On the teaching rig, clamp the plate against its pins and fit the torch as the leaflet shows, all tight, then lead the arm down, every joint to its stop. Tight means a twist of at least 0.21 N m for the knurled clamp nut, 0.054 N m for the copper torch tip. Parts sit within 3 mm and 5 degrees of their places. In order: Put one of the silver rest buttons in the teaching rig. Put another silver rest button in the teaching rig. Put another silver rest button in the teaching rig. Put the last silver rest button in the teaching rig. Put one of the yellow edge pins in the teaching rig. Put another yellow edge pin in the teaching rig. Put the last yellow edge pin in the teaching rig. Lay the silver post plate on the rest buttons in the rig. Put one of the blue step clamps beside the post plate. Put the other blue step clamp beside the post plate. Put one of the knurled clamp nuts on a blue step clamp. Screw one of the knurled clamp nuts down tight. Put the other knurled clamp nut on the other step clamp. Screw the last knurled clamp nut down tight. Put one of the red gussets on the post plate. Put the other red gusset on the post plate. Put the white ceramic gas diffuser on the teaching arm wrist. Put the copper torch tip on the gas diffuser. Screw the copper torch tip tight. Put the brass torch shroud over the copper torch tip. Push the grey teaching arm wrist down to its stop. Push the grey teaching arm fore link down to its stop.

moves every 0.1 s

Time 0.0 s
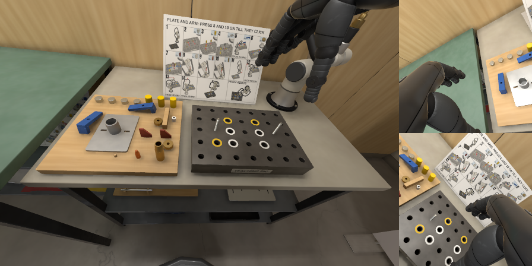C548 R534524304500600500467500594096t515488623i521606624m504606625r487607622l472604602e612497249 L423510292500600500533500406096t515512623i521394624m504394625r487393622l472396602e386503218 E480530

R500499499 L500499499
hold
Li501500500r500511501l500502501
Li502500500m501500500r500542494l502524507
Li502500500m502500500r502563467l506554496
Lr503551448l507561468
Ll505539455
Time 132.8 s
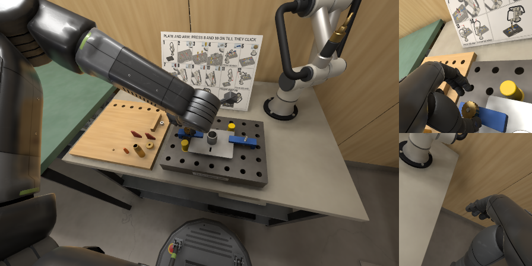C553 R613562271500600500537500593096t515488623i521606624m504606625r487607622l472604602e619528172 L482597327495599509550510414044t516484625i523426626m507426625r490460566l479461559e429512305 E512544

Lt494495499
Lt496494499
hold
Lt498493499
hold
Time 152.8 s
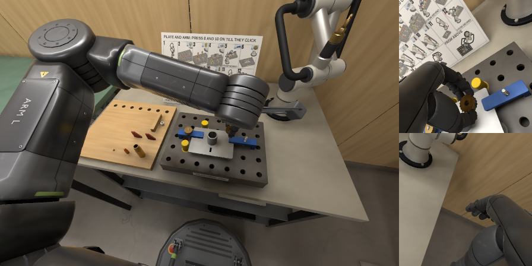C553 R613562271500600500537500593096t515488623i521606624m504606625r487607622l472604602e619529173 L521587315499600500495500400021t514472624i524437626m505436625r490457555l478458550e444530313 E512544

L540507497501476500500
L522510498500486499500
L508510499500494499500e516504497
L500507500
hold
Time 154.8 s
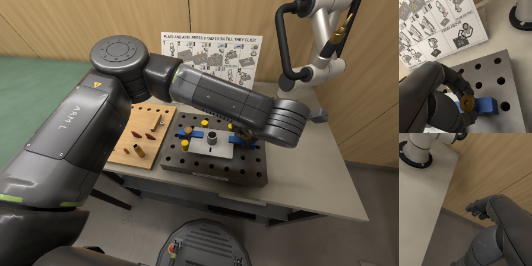C553 R613562271500600500537500593096t515488623i521606624m504606625r487607622l472604602e619529173 L532597314504600501518500402021t514472624i524437626m505436625r490457555l478458550e459536312 E512544

L499500499500532499500e473495504
L499500499500537499500
L499500499500531500500t501478493m501508497
L499500499500517500500
hold
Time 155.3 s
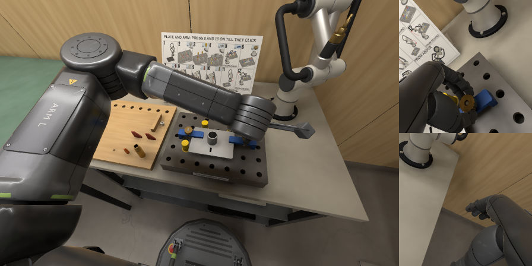C553 R613562271500600500537500593096t515488623i521606624m504606625r487607622l472604602e619529173 L532597314504600499467500406021t514472624i524437626m506436625r490457555l478458550e446535314 E512544

hold
hold
Lt502482495i499511497m500507498
Lt501493498i500504499m500503499
Lt500501500i500499500m500499500
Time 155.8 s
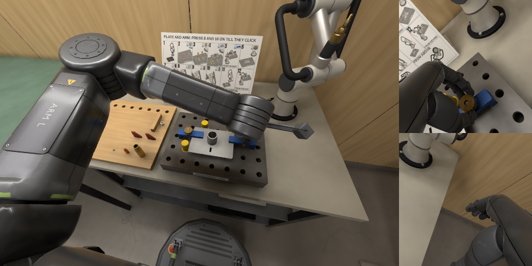C553 R613562271500600500537500593096t515488623i521606624m504606625r487607622l472604602e619529173 L532597314505600499466500406022t513473624i525436626m506434625r490457555l478458550e446535314 E512544

Lt500501500i499499500
Lt500502500i499498500m500498500
Lt500502500i499498500m500498500
Lt500505500i499494500m500495500r500501501l500500501
Lt501507500i500489499m500491500r500502504l500502504
Lt502505500i500492499m500493500r500503505l501503504
Li500497499m500498500r500501506l500501503
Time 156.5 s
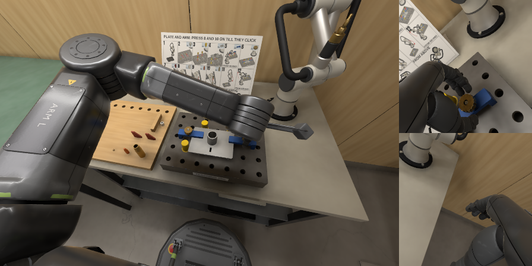C553 R613562271500600500537500593096t515488623i521606624m504606625r487607622l472604602e619529173 L532597314505600499466500406040t514480624i524425626m506425625r490459559l478460554e446535314 E512544

L499498501501500500500l501502503
L502497505506500500500i500501500r500500502l501502503
L504496509511500501500r500500502l501501503
L500497510509500501500r500500502
L493498510r500500502
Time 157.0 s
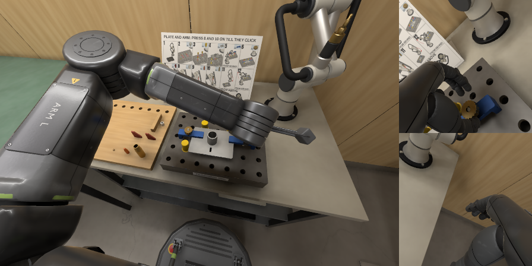C553 R613562271500600500537500593096t515488623i521606624m504606625r487607622l472604602e619529173 L533596317504600509466509406045t515485625i523426625m506426625r490460564l479462558e448534314 E512544

L491499513t501494500r500500502l500500501
L494500515
L500500515t499489499l500499501
L507500513t501486499
L512499509t504485499e510498499
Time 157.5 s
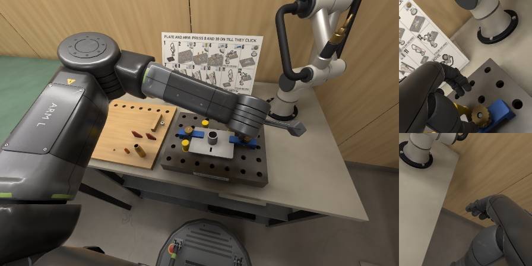C553 R613562271500600500537500593096t515488623i521606624m504606625r487607622l472604602e620529173 L532597323503600509466510406046t508487624i523426625m506426625r490460566l478461559e446535314 E512544

L515498503t508485499
L516498496t511489499
L514499490t511497500
L508500487t507504501
L502499486t503507502
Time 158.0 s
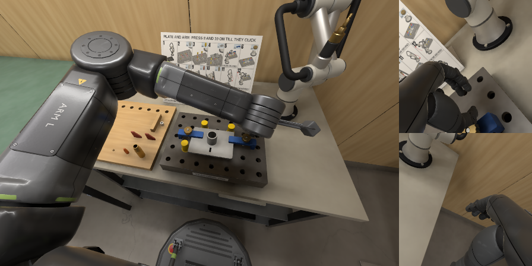C553 R613562271500600500537500593096t515488623i521606624m504606625r487607622l472604602e619529173 L538597321503599509466510407030t519471623i523426625m506426625r490460566l478461559e452534313 E512544

L496499488t501508502
L491499490t498507501
L488499494t496505500
L486499497t494505500
L485500503t493504500
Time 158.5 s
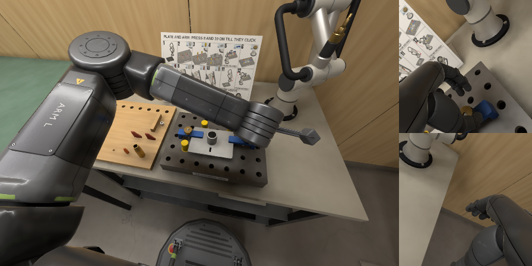C553 R613562271500600500537500593096t515488623i521606624m504606625r487607622l472604602e619529173 L535596317504599509466510406040t521480624i523426625m506426625r490460566l478461559e450534313 E512544

L485500508t492502500
L488500513t491498499e490497500
L494499515t492494499
L501498515501500500500t495492499
L507499512t499490499
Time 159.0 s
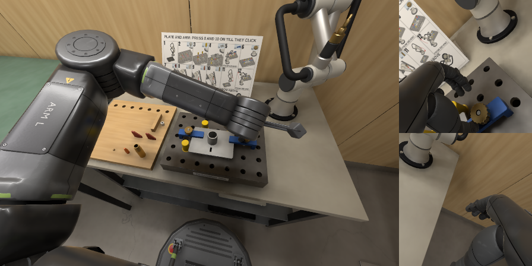C553 R613562271500600500537500593096t515488623i521606624m504606625r487607622l472604602e619529173 L531597322503599509466510406047t509487624i523426625m506426625r490460566l478461559e446534314 E512544

L511499508t502490500
L514499503t506490500
L515499497t509492500
L515499491t512495501
L511499486t512501502
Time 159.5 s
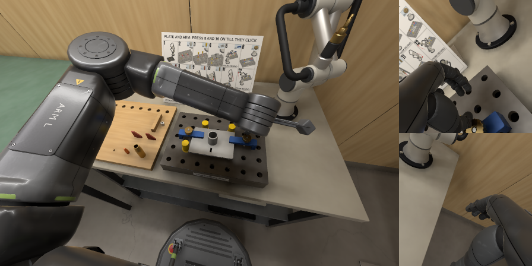C553 R613562271500600500537500593096t515488623i521606624m504606625r487607622l472604602e619529172 L537597323503599510466511407029t509470622i523426625m506426625r490460566l478461559e451535313 E512544

L504500484t511507502
L497501486t507510502
L491500489t503511501
L487499494t498506500e494496500
L486499498t495504500e492495500
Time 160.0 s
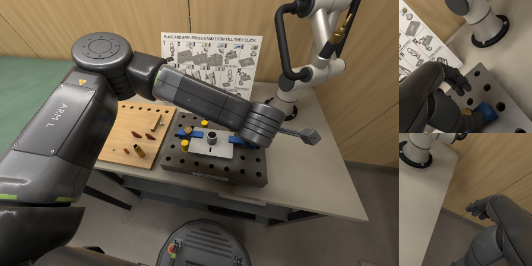C553 R613562271500600500537500593096t515488623i521606624m504606625r487607622l472604602e619529173 L535597317504599510466511406039t522480624i523426625m506426625r490460566l478461559e451534313 E512544

L486499503t493502500
L486499508t491500500
L489499512t490497500
L494499515t491493499
L501499515t494491499
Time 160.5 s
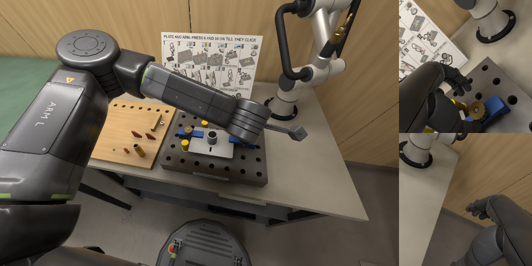C553 R613562271500600500537500593096t515488623i521606624m504606625r487607622l472604602e619529173 L531597320503599510466510406047t512488625i523426625m506426625r490460566l478461559e445534314 E512544

L507499512t498490499
L512499508t502490499
L515499503t505490500
L516499496t509493500
L515499491t511496501
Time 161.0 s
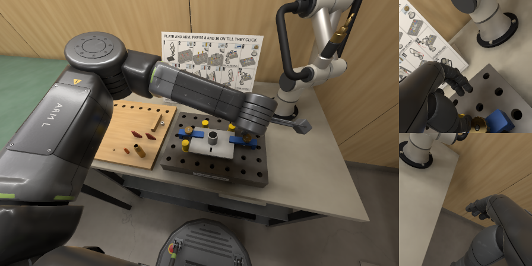C553 R613562271500600500537500593096t515488623i521606624m504606625r487607622l472604602e620529172 L535597324503599510466511407032t505473622i523426625m506426625r490460566l478461559e449535313 E512544

L510499486t512502501
L504500484t511508502e510497498
L497501484t508511502
L492501487t504513502
L488499494t500511502
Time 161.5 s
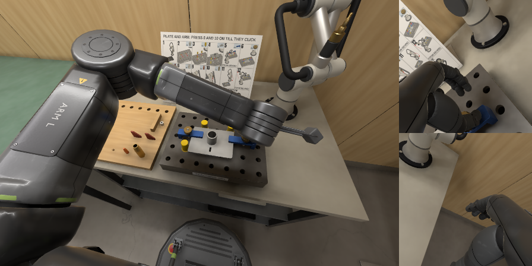C553 R613562271500600500537500593096t515488623i521606624m504606625r487607622l472604602e619529173 L536597317503599510466511407037t521478624i523426625m506426625r490460566l478461559e452534313 E512544

L486499498t498508501
L486499503t496505501
L487499507t494501500
L490499511t493498500
L495499514t493494499
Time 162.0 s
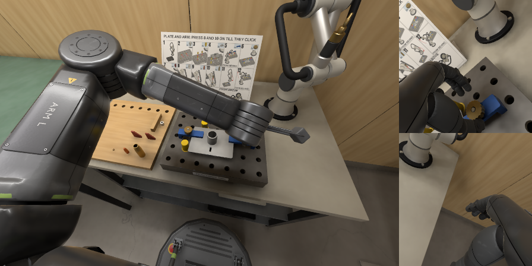C553 R613562271500600500537500593096t515488623i521606624m504606625r487607622l472604602e619529173 L531597319503599510466510406049t519490625i523426625m506426625r490460566l478461559e446534314 E512544

L501499514t494491499
L507499512t497488499
L512499508t501487499e510498499
L516498503t505486499
L517498497t510487500
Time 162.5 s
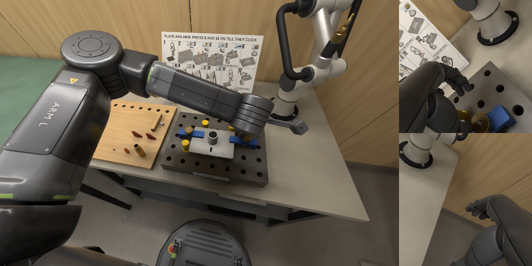C553 R613562271500600500537500593096t515488623i521606624m504606625r487607622l472604602e620529172 L534597324503599510466511407040t505481623i523426625m506426625r490460566l478461559e448534313 E512544

L515499491t512492500
L511499486t513499501
L504500484t510505501
L497500486t505508501
L491499489t502508501
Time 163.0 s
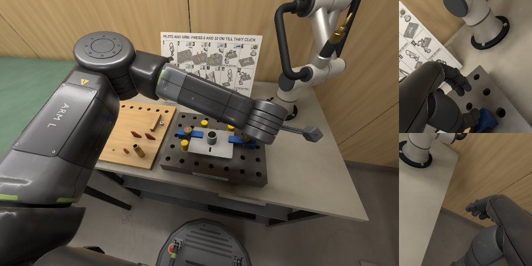C553 R613562271500600500537500593096t515488623i521606624m504606625r487607622l472604602e619529173 L537597319503599510466511407033t520474623i523426625m506426625r490460566l478461559e452534313 E512544

L488499494t497506501
L487499498t495505501
L490499500t492504501
L493499501t491502500
Lt490500500
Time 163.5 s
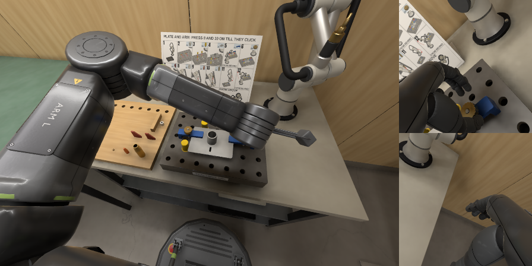C553 R613562271500600500537500593096t515488623i521606624m504606625r487607622l472604602e619529173 L533597317504599510466511406043t519484625i523426625m506426625r490460566l478461559e449534314 E512544

Lt491498499
Lt493496499
Lt495494499
hold
Lt498493499
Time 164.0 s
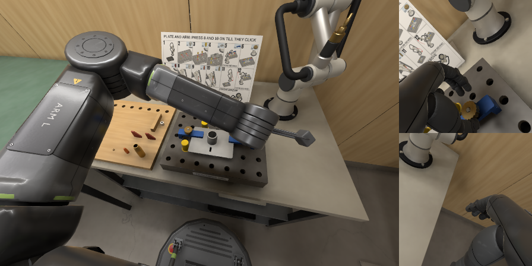C553 R613562271500600500537500593096t515488623i521606624m504606625r487607622l472604602e619529173 L533597317503599510466510406044t512485624i523426625m506426625r490460566l478461559e449534314 E512544

Lt499492499
L499499502t499491499
L496499505t500491499
L492499509t500490499e492497500
L492499513t501490499e491497500
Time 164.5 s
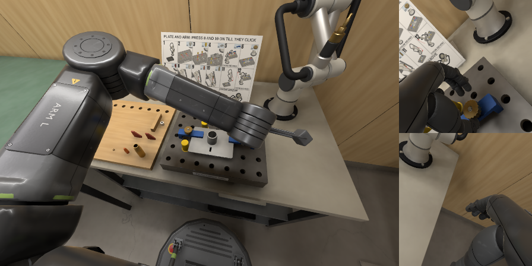C553 R613562271500600500537500593096t515488623i521606624m504606625r487607622l472604602e619529173 L532597318503599510466510406044t513485624i523426625m506426625r490460566l478461559e447534314 E512544

L495499516t501489499e493498500
L502499515t502488499
L508499513t504488499
L513499507t506491499
L515499502t508494500
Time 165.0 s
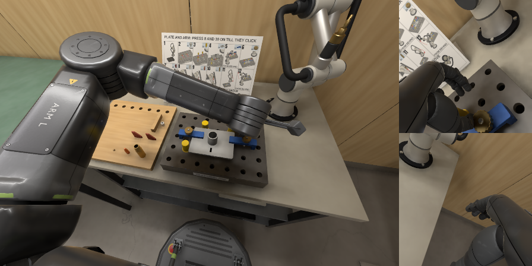C553 R613562271500600500537500593096t515488623i521606624m504606625r487607622l472604602e620529173 L533598324503599510466510406033t509474623i523426625m506426625r490460566l478461559e447535314 E512544

L515499495t509499500
L513499491t509504501
L509500487t507508502
L504500486t504511502
L497500487t500511502
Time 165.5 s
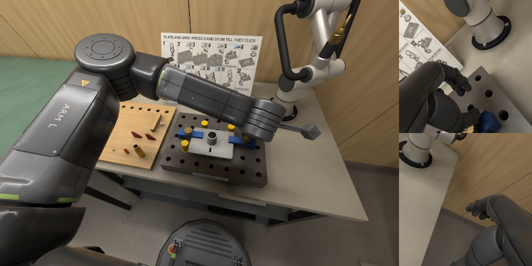C553 R613562271500600500537500593096t515488623i521606624m504606625r487607622l472604602e619529173 L538598320503599510466510406033t520474624i523426625m506426625r490460566l478461559e452535313 E512544

L492499489t498509501
L488499493t497506500
L486498498t496504500e489495501
L485499503t495501500
L486499508t494499500
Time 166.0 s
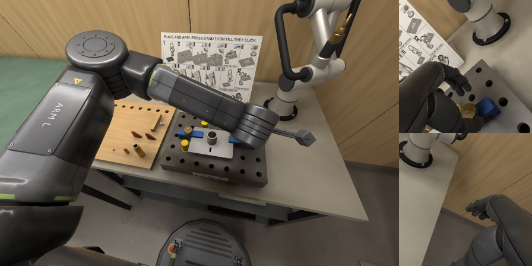C553 R613562271500600500537500593096t515488623i521606624m504606625r487607622l472604602e619529173 L534597317504599510466511407044t520485625i523426625m506426625r490460566l478461559e448534314 E512544

L490499512t493496499
L495499515t493494499
L501499514t495490499
L507499512t498488499
L512499508t502488499
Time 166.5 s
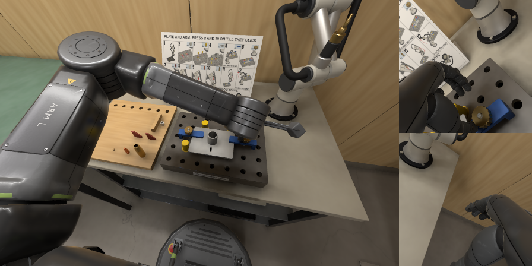C553 R613562271500600500537500593096t515488623i521606624m504606625r487607622l472604602e619529173 L532597323503599510466510406045t507486624i523426625m506426625r490460566l478461559e446535314 E512544

L515498503t506489499
L516499496t510491500
L515499491t512495501e516499498
L510500486t512502502e513498498
L504500485t510508502e510498498
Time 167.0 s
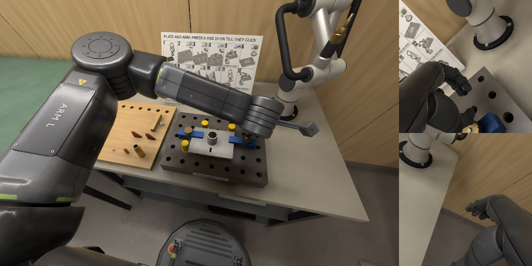C553 R613562271500600500537500593096t515488623i521606624m504606625r487607622l472604602e619529172 L538597322503599510466511407028t515469622i523426625m506426625r490460566l478461559e452535313 E512544

L497500485t506511502
L492499489t502511502
L488499494t497506501
L486499498t495504500
L485499503t494502500
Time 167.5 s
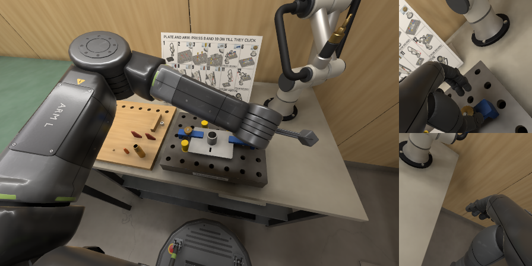C553 R613562271500600500537500593096t515488623i521606624m504606625r487607622l472604602e619529173 L534597317504599510466511407040t522481625i523426625m506426625r490460566l478461559e450534313 E512544

L486499508t491501500
L489499512t490498499
L492500514t490494499
L492500507t493490499
L491500496500498500500t498490499e496497500
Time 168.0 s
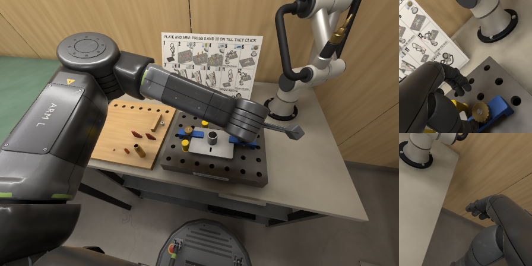C553 R613562271500600500537500593096t515488623i521606624m504606625r487607622l472604602e619529173 L530597321504599510466511406043t511484624i523426625m506426625r490460566l478461559e445535314 E512544

L500501485496483501500t501494500e523499498
L511502480493464501500t504500500e552503494
L514501484494453501500e563508490
L507500492498450500500t505502500e552511489
L501499498500450500500t502501500e543512488
